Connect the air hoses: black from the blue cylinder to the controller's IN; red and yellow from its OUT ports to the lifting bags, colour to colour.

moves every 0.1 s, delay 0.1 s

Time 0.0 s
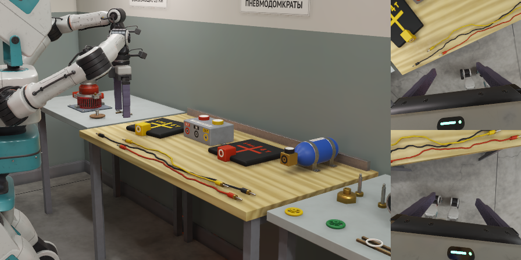C514 R436606740500600500532500405128e426551667 L423592827500600500532500405128e351538843

hold
B504500503
B513500512
B526501524
B538501535
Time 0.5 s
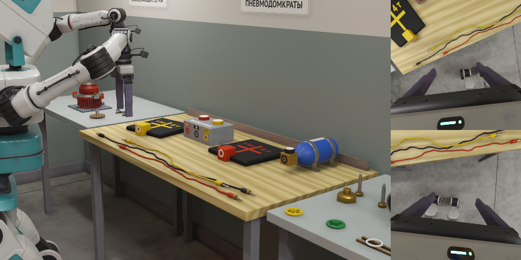C514 R441606746500600500536500407128e434551672 L424591832500600500536500407128e352538845

R502501502 L501502502 B548502543
L500501501 B555502550
B560503555
B562503557
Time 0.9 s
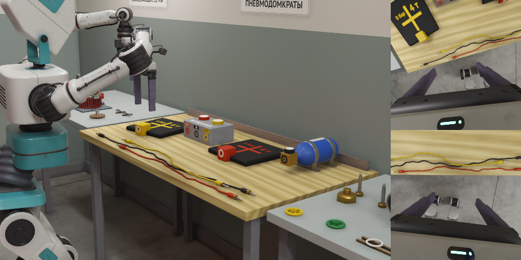C514 R460606772500600500549500413128e463551699 L430591855500600500550500413128e356538857

R499500501 L500500501 B561503556
B557503553
B551503548
B543502540
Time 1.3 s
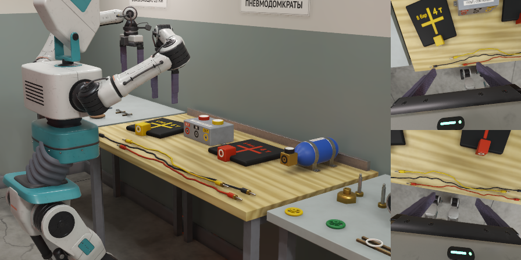C514 R474606804500600500563500422128e490551732 L432592881500600500563500422128e358538871

B532501530
B520500518
R500499498 L499499498 B508500507
L500499498
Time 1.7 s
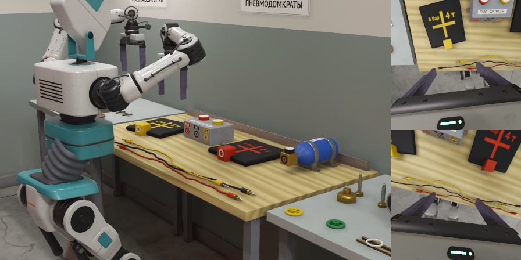C514 R479606817500600500568500427128e499551746 L431592892500600500568500427128e359538876

hold
hold
hold
hold
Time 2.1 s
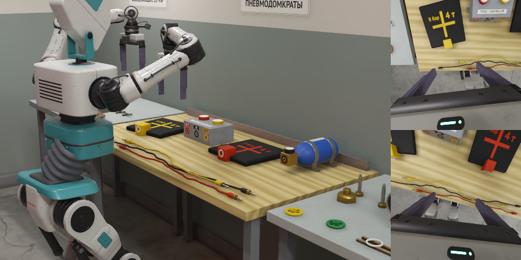C514 R479606817500600500568500426128e499551745 L431592891500600500568500427128e359538876

hold
R503502495500501500460 L498504500500500500460
R507505489500502500460 L495508501500499500460
R513508480501505499460 L490514502500496499460
R519511471501509499500 L487519503501492499500
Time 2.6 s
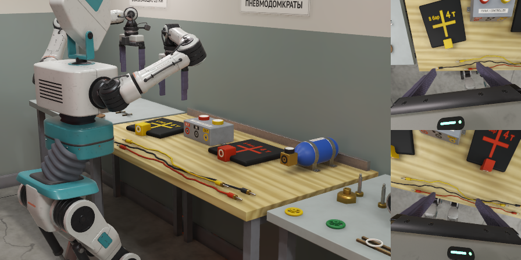C514 R481607813500600500566500425128e501553740 L430594891500600500569500428128e356540877

R524515461501514498460 L484523504502487499460
R529518455501519498460e507512450 L482525504502482498460
R530518453501521497460e503514448 L481526504502479498460e475514509
R530518452501522497500e500518449 L481526504503478499478e478520511
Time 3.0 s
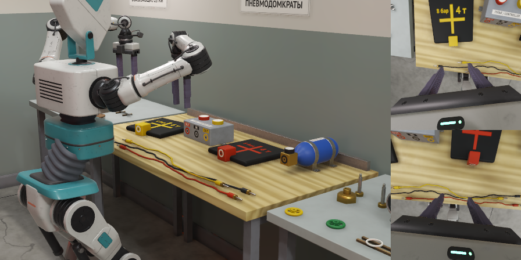C514 R492614796504600502546501411053e504559718 L422605893502600503584500445055e345544880

R531519452500522497500e497520451 L482527505503478499500e480520509
R531519452500522496500e493522454 L482526505503478499500e481519508
R531518452500522496500e490523456 L481526505503477499500e483519507
R531518451500523496500 L481526505504477499500e484516505
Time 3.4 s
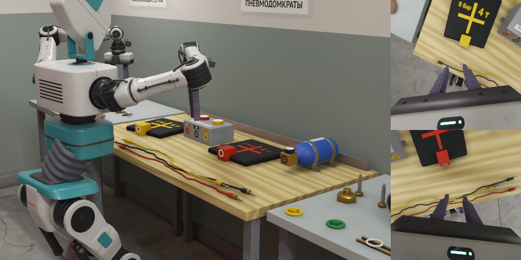C514 R506623774510600502514501401044e501569696 L414617895502600509597500476044e336553884

R531519451499523496500 L481526504504478500500e486518505
R531519451499522497500 L481526504503478501500e489518505
R531518451498522497500 L481527505503477501500e490516504
R531518451498523496500 L481526504504477501500e491517504
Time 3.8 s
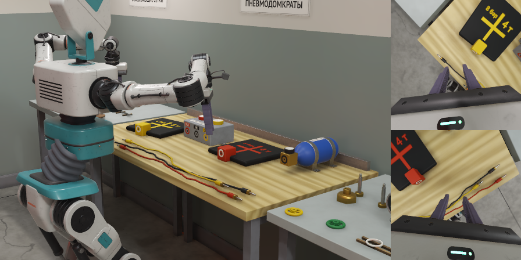C514 R520631752514599498479501402044e494580680 L406628897498599515599500511044e331560886

R530519451498523496500 L481527504504478501500
R530520451498522496500 L482527504503478501500
R529522452497522496500 L483528503503477501500e498516504
R528524455497521497500 L484528503503477502500e499517505
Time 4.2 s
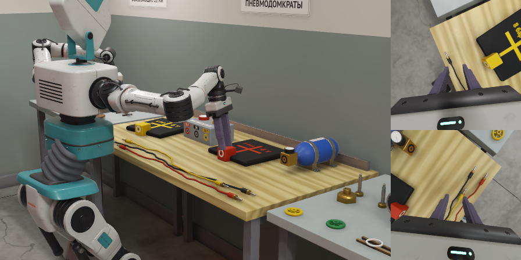C514 R533640730517598490446500416044e486588671 L397640899491598518590500544044e328567888

R525526461497519497500 L485528503503480502500e501510503
R520527466497517497500 L487527502502483502500e501511503
R515525475498513498500 L490524501501487501500e501514503
R510522484499508499500 L492520501501491501500e500511502
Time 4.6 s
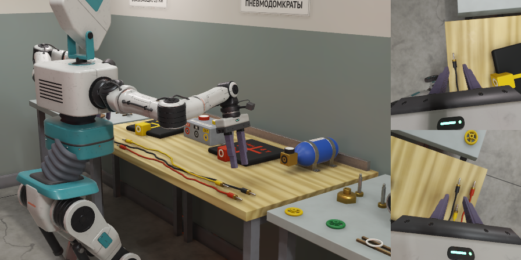C514 R543652713516597481425500434044e483591669 L391653900483597518573500568044e329573889

R506516492499504499500 L496514501
R503510496 L498508501500499500500
R501504499 L499503501
L500501500
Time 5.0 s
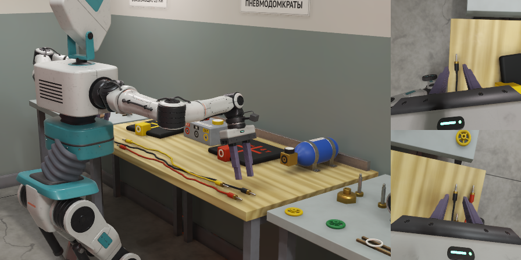C514 R545658710516597479421500438044e483591669 L389658900481597517569500573044e329575889

hold
hold
R500504500501500500492 L500504499500502500492
R500509501 L500509499501504500500
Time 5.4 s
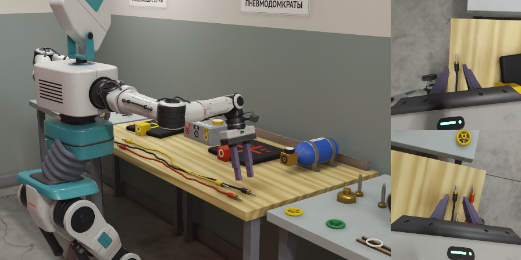C514 R545659710516597480421500438044e483591669 L389659900481597518570500572044e329575889

R500515501 L501514499501505500500
R501519501 L501519500500506500500
R501520501 L501520500500506500500
R500518501500499500500 L500518499500504500500e501510502
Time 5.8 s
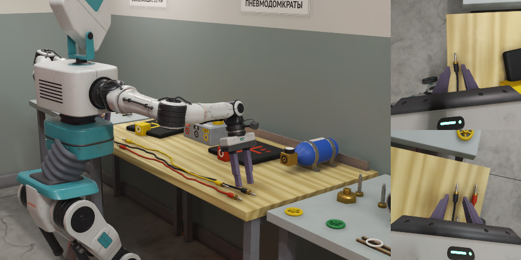C514 R545667711516597480421500438044e484591669 L390667900483596520575500566036e330578890

R500513500 L500513499500502500500e500511501
R500508500 L500508500e501506501
Re499501499 Le500502501
R500500500500500499464 L500500501500500499464
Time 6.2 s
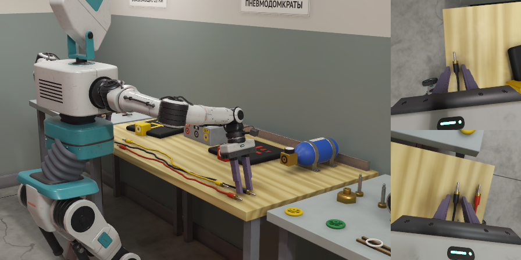C514 R545670711516597480422500438036e485590670 L390670900483596520577500564036e330580891

hold
L500500500500500500500
hold
hold
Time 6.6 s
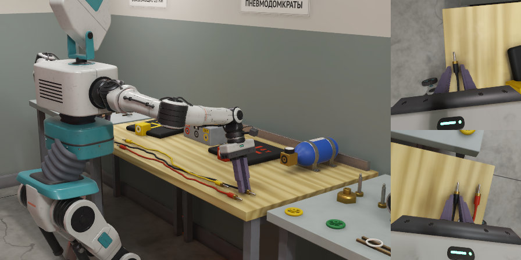C514 R545671711517597480422500438016e484591670 L390670900483597520577500564017e330581891

hold
R500499500 L500499500
R500497500 L500495500
R500493500 L500489500500501500500
R500489500500497501500 L500479499500503500500
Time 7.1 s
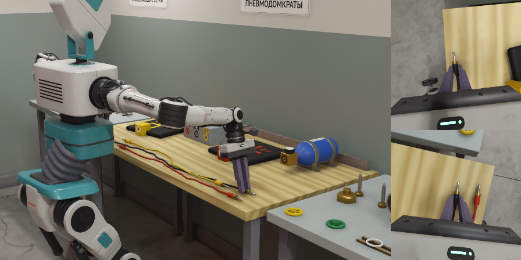C514 R545670711516597480422500438016e484591669 L390669900483597520577500564016e329580890

R500485500499493502500 L500469498500505500500
R500481500498489502500 L499458497500508500500
R501478500497485503500 L499449496500512501500
R501475499496482503500 L499443494500514501500e489485494
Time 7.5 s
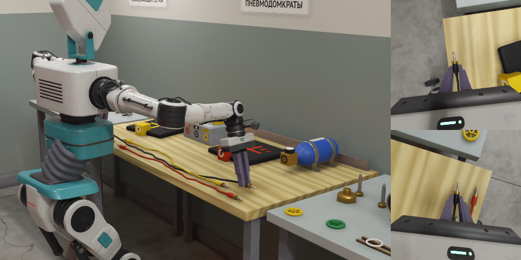C514 R545662711517597480431497428016e483591669 L390653899486597522583499556016e324577888

R501472499495480503500 L499441492500515501500e490485494
R501467499494479503500 L500443489500516501500e495485495
R501463499494479503500 L502448484500516501500e499484496
R502459499495480503500 L512458479500516501500
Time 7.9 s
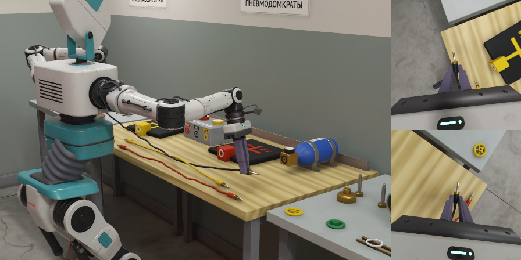C514 R546646710519596478460487409016e483591669 L390625893493596525595499531016e321570886

R502457498495481502500 L523470474500517501500
R504457499494482501500 L536484471499517500500
R505459501494483501500 L547495470499516500500e543475504
R509466506495484501500 L555502472500516500500e552476502
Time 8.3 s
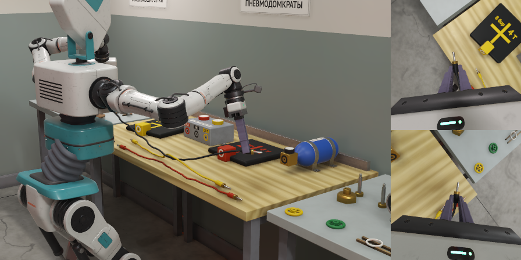C514 R547630710523595477484480403016e486588671 L402616883498596526600500510016e335560887

R514475513495484501500 L558505473500516499500e554483500
R519485523496485500500 L559506474499517499500e554489497
R523492531496486499500 L560506475499517499500e554492494
R524498535496487499500 L560506476499517499500e553495490
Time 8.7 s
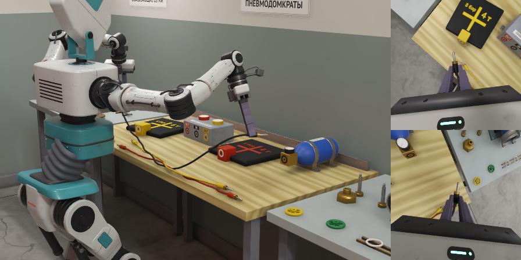C514 R554620718527593477507474404016e493581679 L426618871503596526599501484016e359553885

R524500538497487499500 L561506477499517499500
R521504537497487499500 L561506482500516499500
R519510535497487499500e512490523 L561507488500516499500
R516519529497487498500e508495516 L558514495499517498500
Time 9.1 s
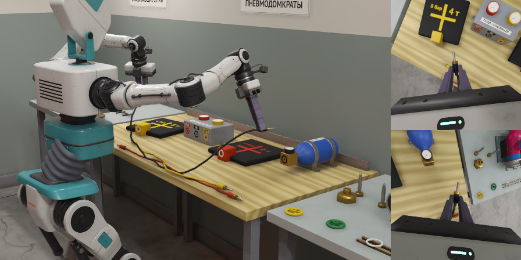C514 R564621734533592477526468409016e500575691 L452620862509597524592501460016e382554879

R513527524498488498500e507500513 L553522503500517498500
R511534519498489499500 L545534510500516499500
R510538514498489499500 L538543513500516499500
R509538511498490498500 L531550514500516499500
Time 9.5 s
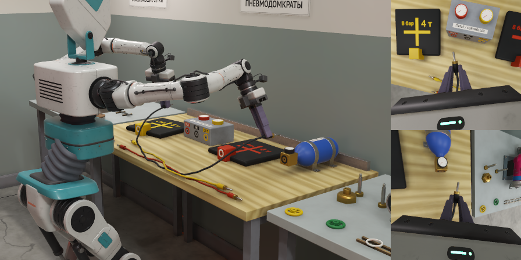C514 R570634744538590479541463416016e502577695 L474631864515597520579500439016e394564876

R508536510498491498500 L526552513500515499500
R507532509499492499500 L522550511501514499500
R507529507499494499500 L519545510501512499500
R506523506499496499500 L515536507500508499500
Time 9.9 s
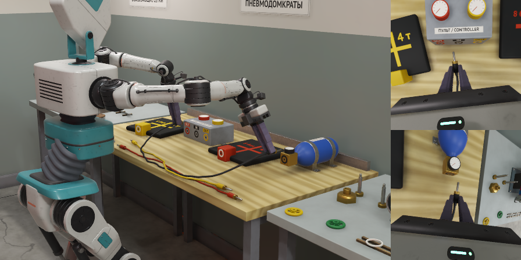C514 R573649748543589482551460423016e504580698 L484652869520597516563500423016e400577875

R504517504500497500500 L510528506500505499500
R502511502 L507518504
R501507501 L504510503
L502505501
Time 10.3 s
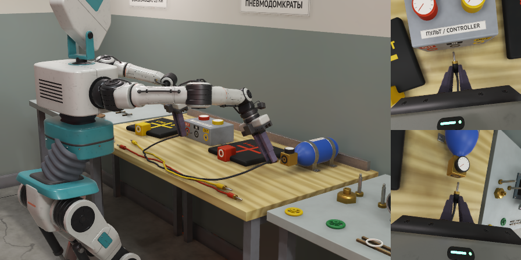C514 R575657750543589483553460425016e505582700 L489663871521597515558500419016e402583874

hold
hold
hold
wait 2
R499501502 L501500499
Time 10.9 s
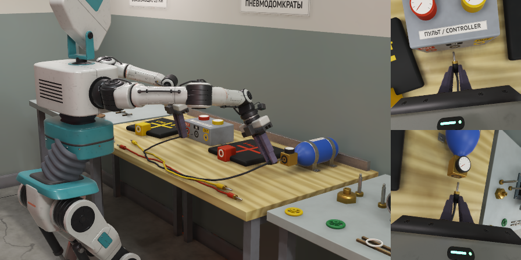C514 R575657750543589483553460425016e505582700 L489664871521596515558500419016e402583874

R499502505 L503500499500501500500
R502502507 L506500500
R504501508 L508500501
R507501508 L509500504
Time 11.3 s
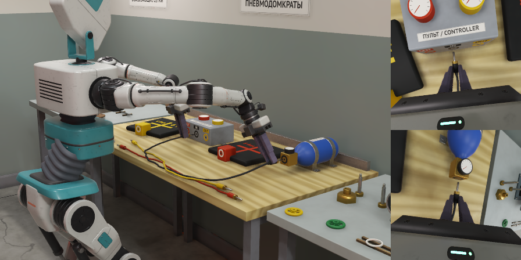C514 R576658752543589483553460425016e506582702 L491664871521597515557500418016e404584872

R509500508 L510500507
R508500506 L509500506
R506499504500500499500 L506500504
R503499502 L502500502
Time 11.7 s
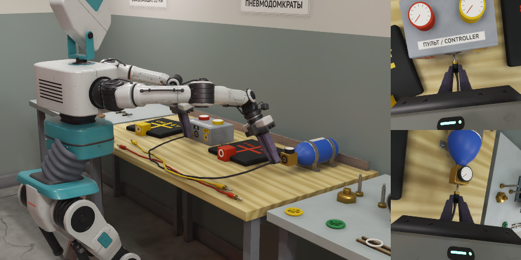C514 R579658755543588483553460425016e507582707 L495664874521597515557500418016e407585870

hold
hold
R505500504 L505500504
R510500508 L510499507
R513500510e503497514 L513500510
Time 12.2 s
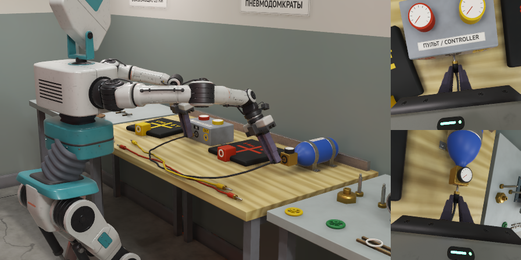C514 R579658755543589482553459425016e508582709 L495664874521597514557500418016e408586868

R515500511 L516500511
R516500512 L517500512
R520501514 L520501514
R520501514 L520501514
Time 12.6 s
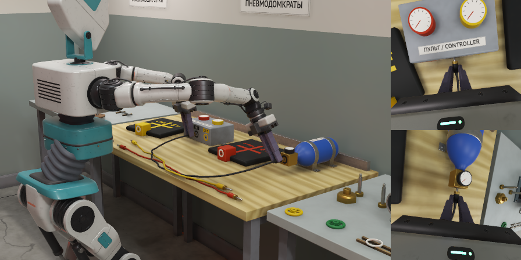C514 R581658757541589481553460425016e508582714 L497664875518598513558500418016e413588862

hold
R516500512
hold
hold
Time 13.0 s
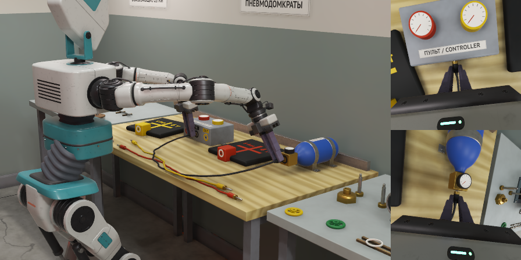C514 R582658757541589480553459425016e509582715 L498664876518597513558500418016e413589862

R516500512 L515500511
R516499512 L515499511
R517499513 L516499511
R517499513 L517499512
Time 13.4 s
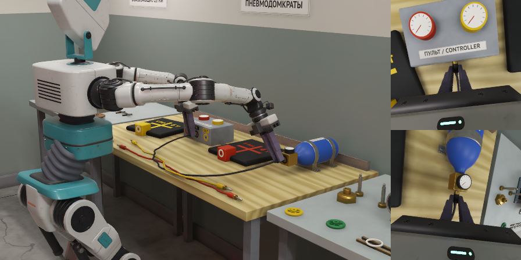C514 R583658758541589480553459425016e509582716 L499664876518598513558500418016e414589861

R518499513 L517499512
R518499514 L518499513
R519499514
R519499514 L519499514
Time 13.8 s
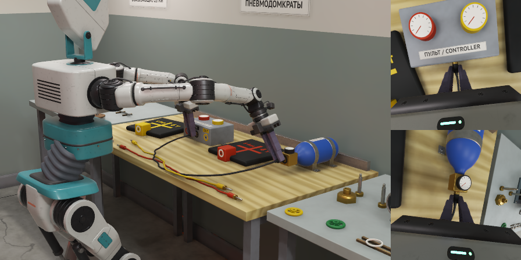C514 R583658758540589480553460425016e509582717 L499664876517598513558501418016e415589860

hold
R519499514
hold
hold
R509499508 L510499507
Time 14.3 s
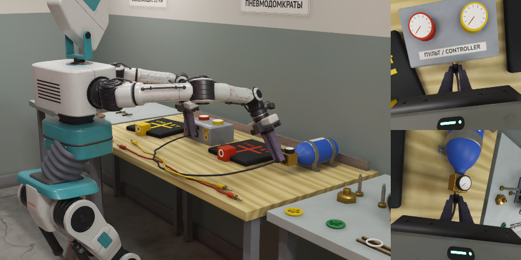C514 R583658758540590480553460425016e509582717 L499664876517598512558501418016e415590859

R501499502 L502499501
R498499500 L499499499
R498498500 L498498499
hold
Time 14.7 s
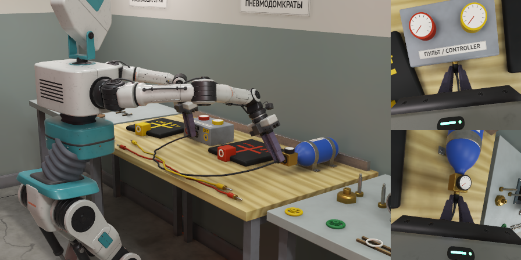C514 R583658758543589481553459425016e509582712 L499664876520597514558500418016e411587866

hold
R499498500500500500500 L499499500500500500500 B500500500
hold
hold
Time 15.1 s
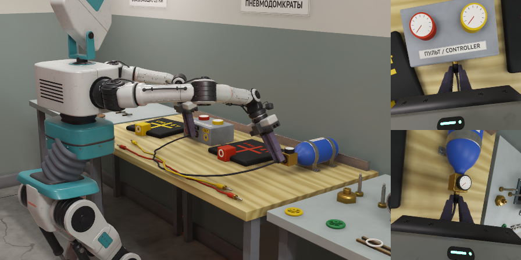C514 R583658758542589481553459425016e509582713 L499664876521597514558499418016e411587866

R499499500
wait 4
R499499500500500500528 L499499500500500500528
hold
hold
hold
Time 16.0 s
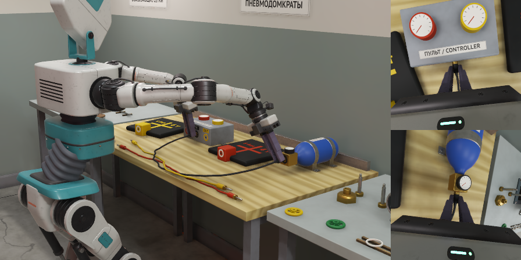C514 R583658758542589481552459425018e509582713 L499664876521597514557499418016e411587866

hold
hold
hold
R499496499501500499500 L499496499
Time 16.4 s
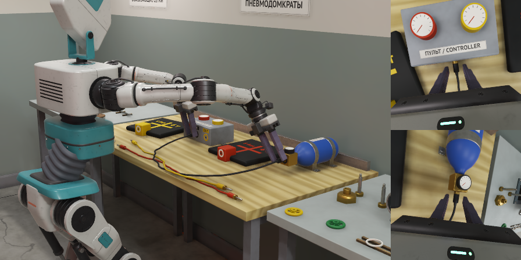C514 R583658758542589481553459425044e509582713 L499664877521597514558499418044e411587866

R497490498502501499500 L496490497501498499500
R494481495502505500500 L491482496501494499500
R492472491503510501500 L484476495500489500500
R486469483504517502500 L474474492500483500500
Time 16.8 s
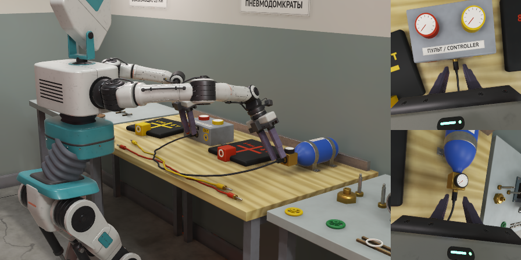C514 R581652756542589482548461421044e508579709 L496658875520597516563500422044e407581870

R478470475505523503500 L465475487500476500500
R471476466507527503500 L457480485500472501500
R466485460508529502500 L451487483499470501500
R463493457507530501500 L448492481499469501500
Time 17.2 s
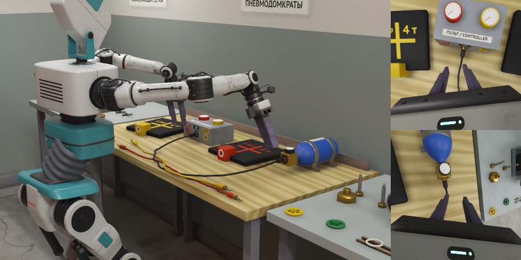C514 R570640744531592477518471406044e503578697 L479648870514596523587500450044e398572876

R462498456507531501500 L447496481499468501500
R462502455508531500500 L447499481499468501500
R463504456508531499500 L447501481500468501500e485489506
R463509457507531498500 L447503480500468501500
